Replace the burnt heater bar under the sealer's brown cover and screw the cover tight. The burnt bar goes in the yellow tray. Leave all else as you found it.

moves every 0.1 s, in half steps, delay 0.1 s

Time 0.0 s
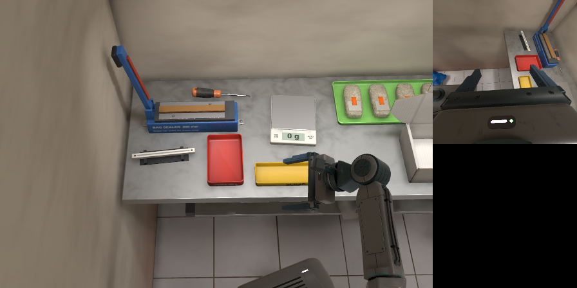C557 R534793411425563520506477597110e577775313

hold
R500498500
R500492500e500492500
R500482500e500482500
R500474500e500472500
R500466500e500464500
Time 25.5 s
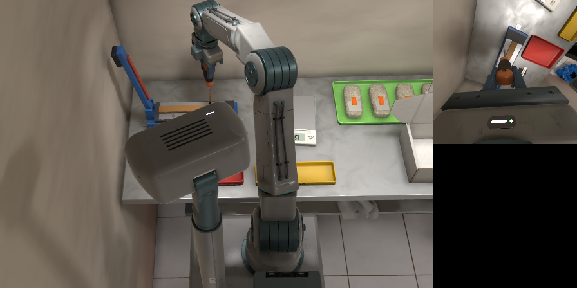C557 R483806514497600498557500418031e523717441

R504510500501376498500
R504506500499392497500
R504492502498472499500
R504478502500562500500
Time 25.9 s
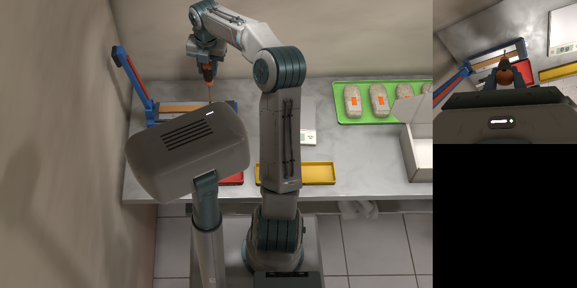C557 R483806514499600497598500481031e527720444

R500476500500612500500
R496486498500622500500
R499498502500622500500
R500498504500624500500
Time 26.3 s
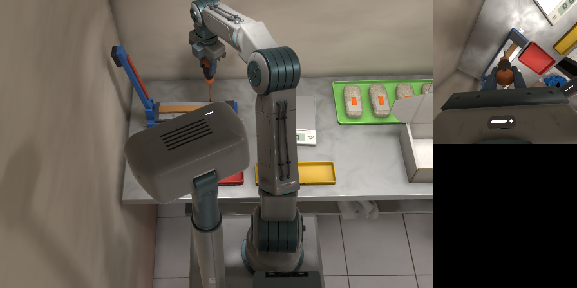C557 R483803514497600498557500418031e524717441

R499498502500624500500
R499498502500624500500
R501500503500622500500
R502500501500622500500
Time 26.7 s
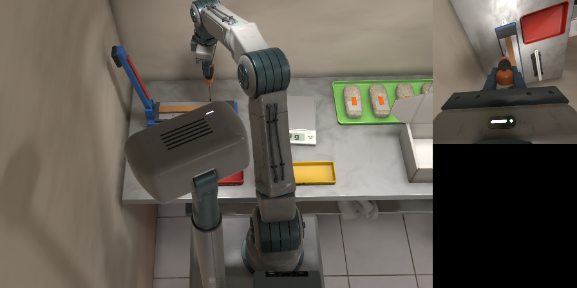C557 R483802515497600501473500404031e519715438

R502500501500624500500
R502498501500624500500
R502498501501624503500
R502498501501624503500
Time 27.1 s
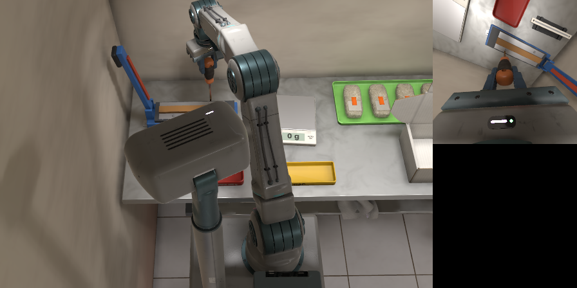C557 R483803515499600503409500459031e513714435

R503500499499624502500
R501500498500622500500
R501500498500622500500
R501498498500624500500
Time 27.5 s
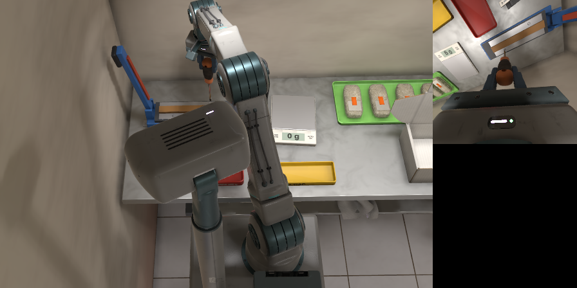C557 R484803515502600503410500544031e507714433

R503500499499624502500
R501500498499624502500
R501500498499624502500
R499500497500616500500
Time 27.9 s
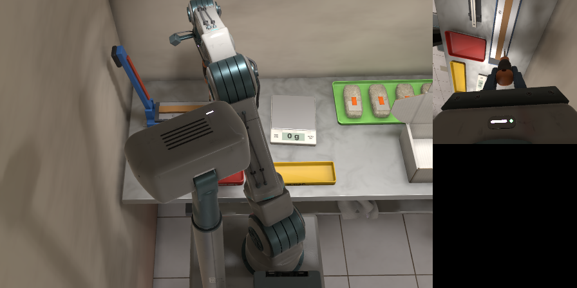C557 R484803515503600501467500594031e501715433

R501500498500574500500
R500498500500530500500
hold
R500500500
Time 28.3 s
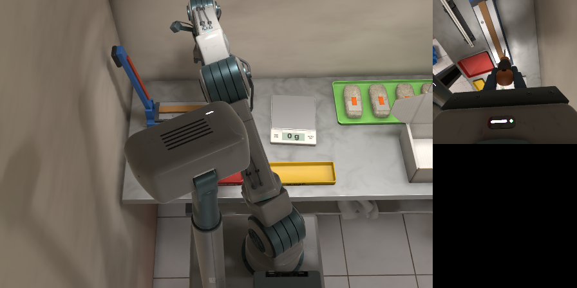C557 R484802515503600499522500598031e498716432

hold
hold
R501506498
R500514500
R500520500
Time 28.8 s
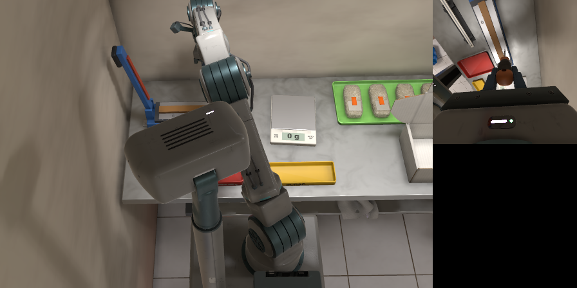C557 R484803514503600499522500598031e498716432

R502520501500492500500
R502514501500452500500
R502508501501406498500
R501508503501382498500
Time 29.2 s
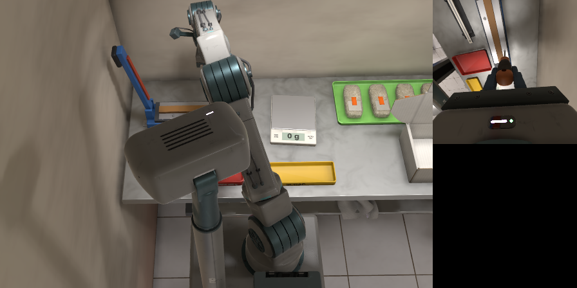C557 R484806514503600500500500600031e498717433

R501508503501376498500
R501508503500374500500
R499508502501374498500
R499508502501376498500
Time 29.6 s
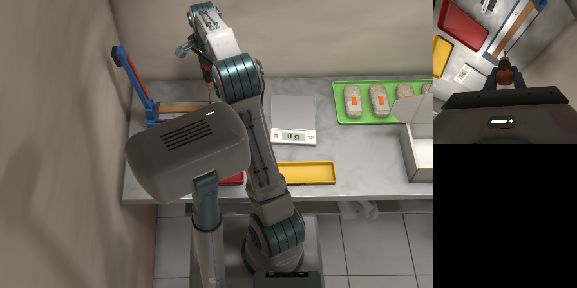C557 R484806515502600503423500564031e504715434

R499508502501376498500
R499508502500374500500
R499508502501374498500
R499508502501374498500
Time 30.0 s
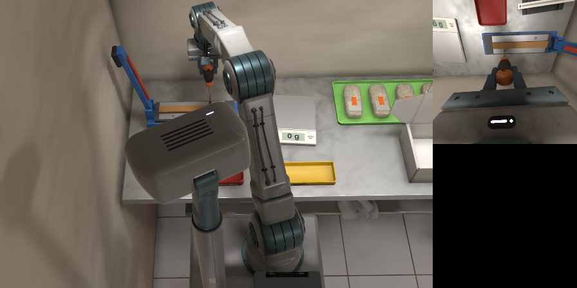C557 R483806515499600503400500492031e511714435

R500508500501376498500
R500508500501376498500
R500508500501374498500
R500508500501374498500
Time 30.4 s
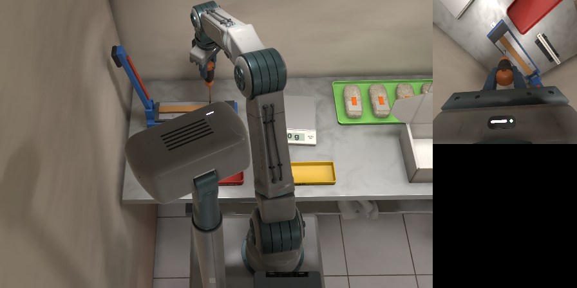C557 R483806515497600502442500418031e517715438

R501508498501376498500
R503508499501376498500
R503508499499374497500
R503508499498374499500
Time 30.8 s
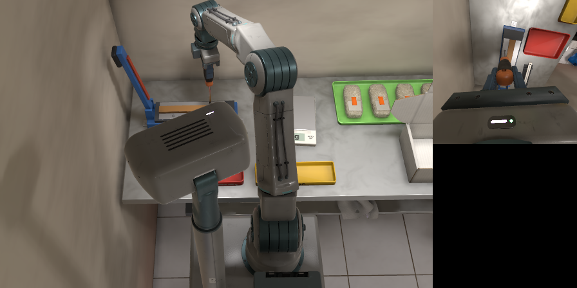C557 R483806514497600499537501407031e522717441

R505508498498376499500
R505508498500376500500
R504506500499390497500
R502492501499470497500
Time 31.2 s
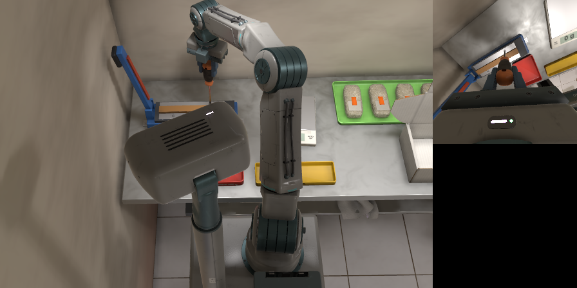C557 R483805514498600497591501459031e528719444

R502478501498556499500
R501480498500604500500
R498498499501614498500
R497506501500614500500
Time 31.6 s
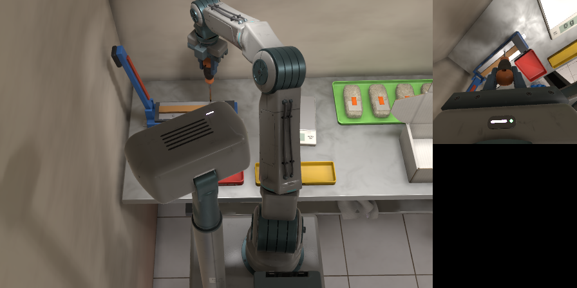C557 R483803514498600498577500436031e527718443

R498504504500614500500
R499498502502614501500
R499498502500616500500
R501498503500616500500
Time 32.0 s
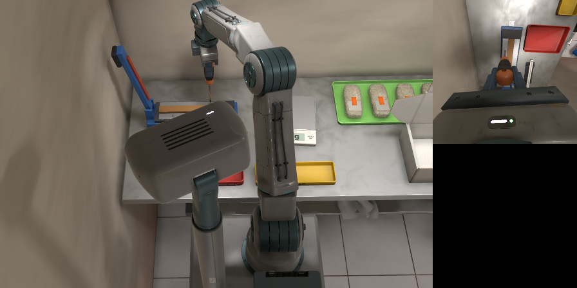C557 R483804515497600500516500401031e522716440

R501498503500616500500
R502498501500614500500
R503500499499614502500
R502500501501616503500
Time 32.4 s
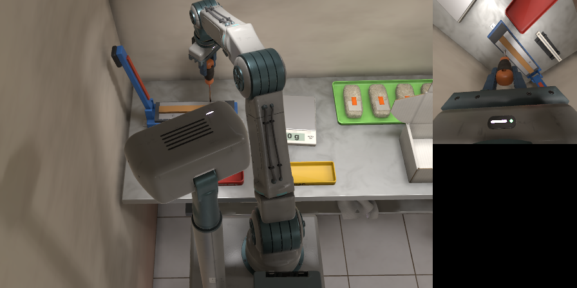C557 R483804515498600502431500428031e516715437

R502500501502616501500
R502498501500614500500
R500500500499614502500
R503500499499616502500
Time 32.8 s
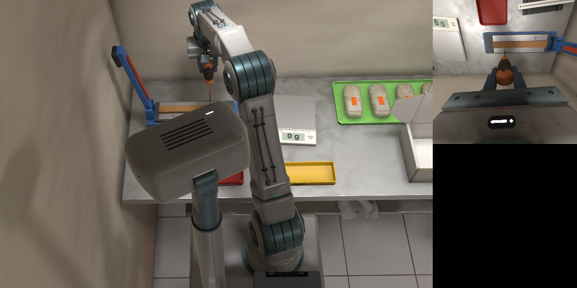C557 R483804515500600503400500502031e511714435

R503498499500616500500
R501498498500616500500
R501500498500614500500
R501500498499614502500
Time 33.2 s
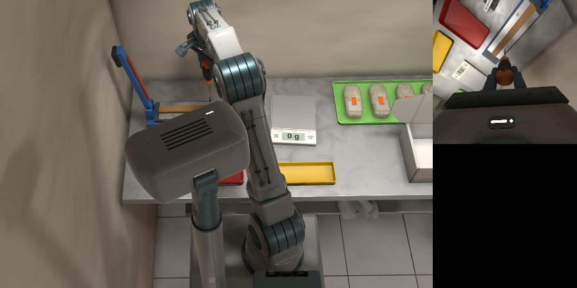C557 R484804515503600502434500575031e505715434

R501500498499614502500
R501504498500616500500
R499506497500606500500
R499512497500560500500
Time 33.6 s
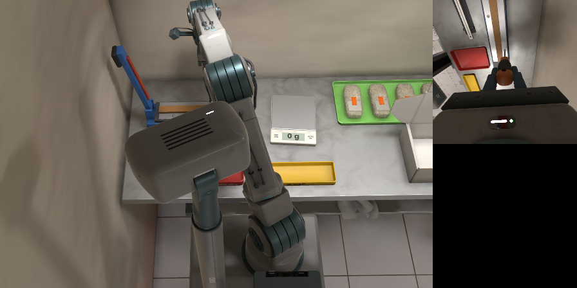C557 R484804515503600500499500600031e500716433

R502514501500504500500
R502512501500442500500
R501506503500400500500
R501506503501380498500
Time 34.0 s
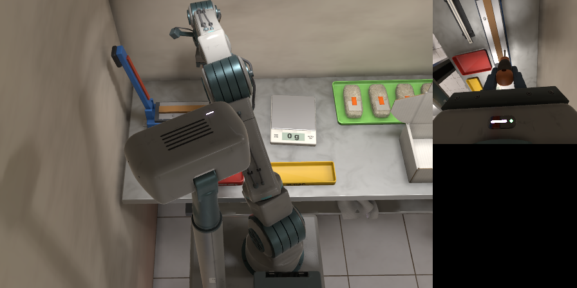C557 R484806514503600499510500600031e499717434

R501506503501374498500
R501506503501374498500
R501506503500374500500
R501506503500374500500
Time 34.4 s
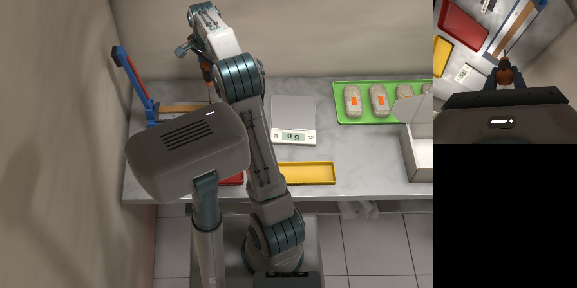C557 R484806515502600503423500564031e505715434

R499506502501374498500
R497506501501374498500
R499506502501374498500
R500506500501374498500
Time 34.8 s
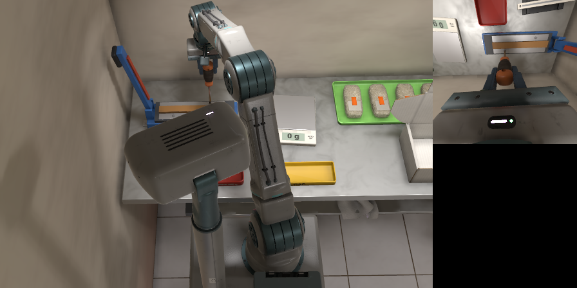C557 R483806515499600503402500482031e511715435

R500506500501374498500
R500506500501374498500
R500506500501374498500
R503506499501374498500
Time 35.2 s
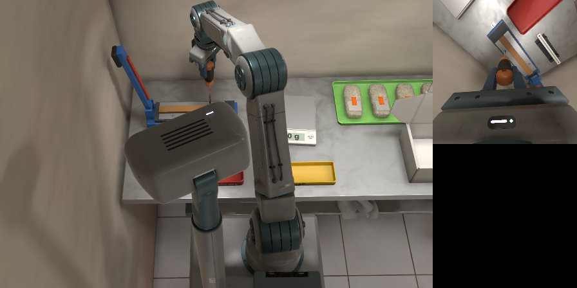C557 R483806515497600502451500413031e517715438

R503506499501374498500
R503508499499374497500
R503508499499374497500
R504508497499374497500
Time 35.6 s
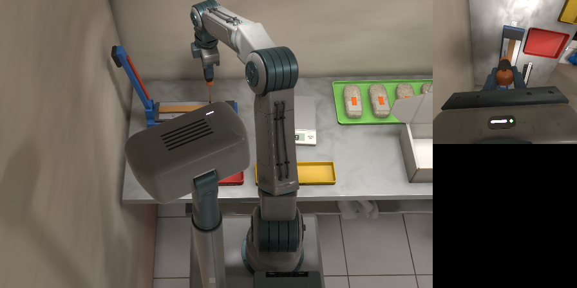C557 R483805514497600499526500404031e523717441

R505508498501374498500
R505508498498374499500
R506508501498382499500
R504508500499422497500
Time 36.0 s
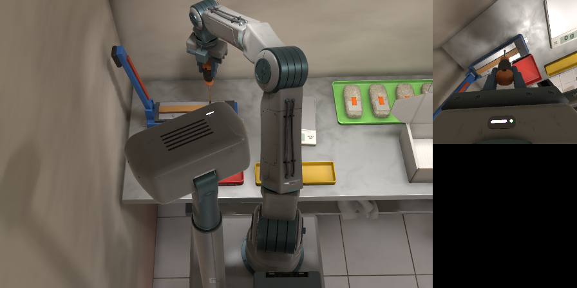C557 R483805514498600497595501469031e528720444

hold
hold
R504508502498498499500
hold
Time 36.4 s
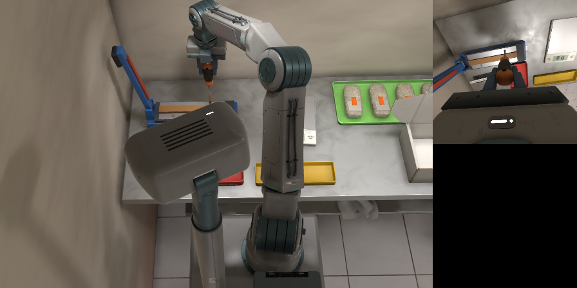C557 R483805514499600497600501491031e530721445

hold
R502490501499544497500
R500476500499590497500
R500478500501614498500
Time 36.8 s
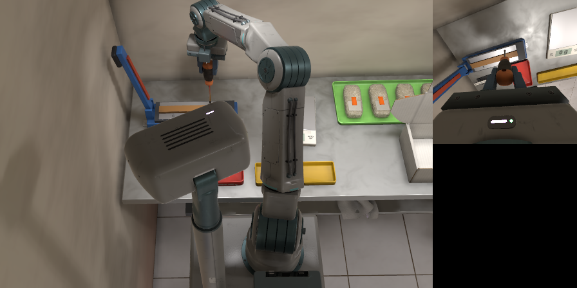C557 R483804514498600497596501472031e530721445

R498496499502614501500
R499506502500614500500
R499504502499616502500
R499498502500616500500
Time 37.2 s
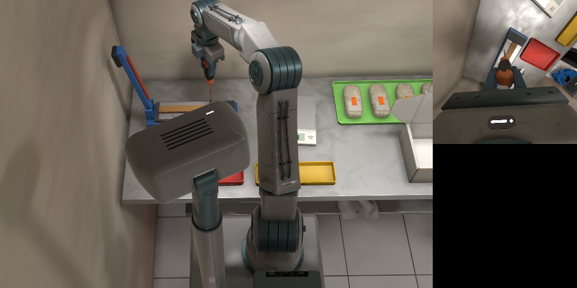C557 R483804514497600498545500411031e525717441

R500496500500614500500
R499498502500614500500
R499500502500616500500
R502500501500616500500
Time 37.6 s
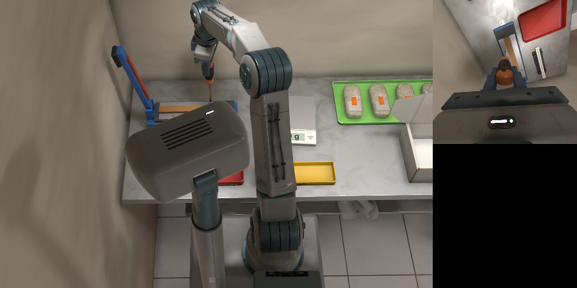C557 R483803515497600501465500406031e520715438

R502500501501614503500
R502498501501614503500
R502498501500616500500
R502498501500616500500
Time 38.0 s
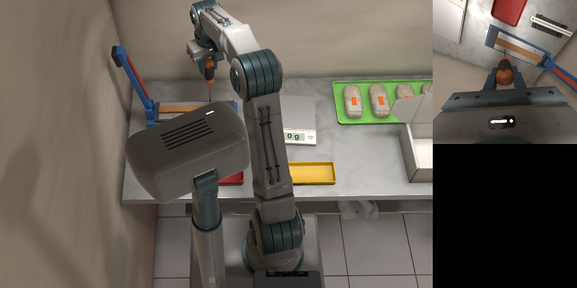C557 R483803515499600503408500462031e514714436

R500500500500616500500
R503500499499614502500
R503500499499614502500
R503500499500616500500
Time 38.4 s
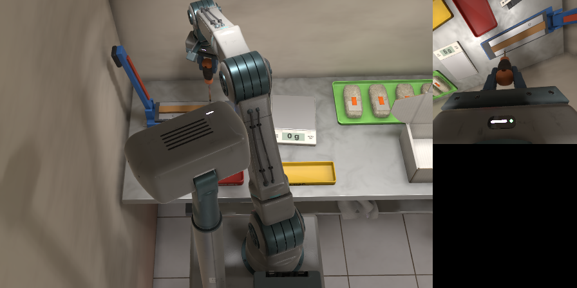C557 R484803515501600503409500542031e509714434

R501498498500616500500
R499498497500614500500
R501500498499614502500
R501504498500616500500
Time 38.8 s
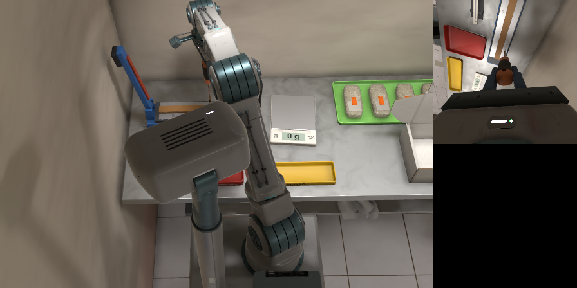C557 R484803515503600501469500595031e503715433

R501508498500606500500
R499512497500560500500
R500514500500502500500
R502510501500442500500
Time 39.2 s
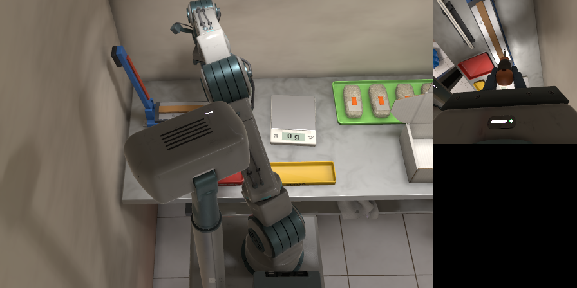C557 R484805514503600499525500597031e498717433

R502504501500402500500
R501502503500382500500
R501502503500376500500
R501502503501374498500
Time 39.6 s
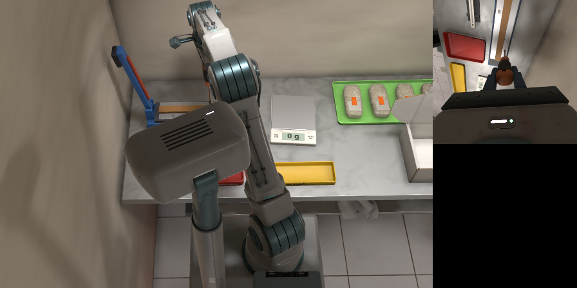C557 R484806515503600501468500595031e502716434

R499502502501374498500
R499502502501376498500
R499502502500376500500
R499502502500376500500
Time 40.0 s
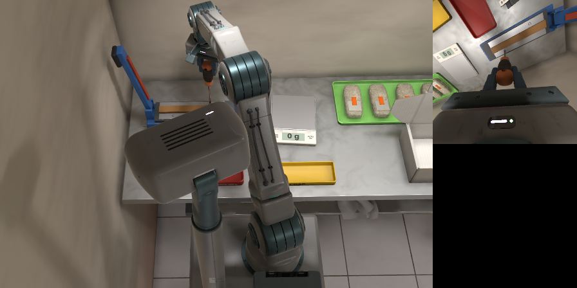C557 R483806515501600503403500524031e508715435

R500502500501376498500
R498502499501378498500
R500502500501378498500
R500504500501376498500
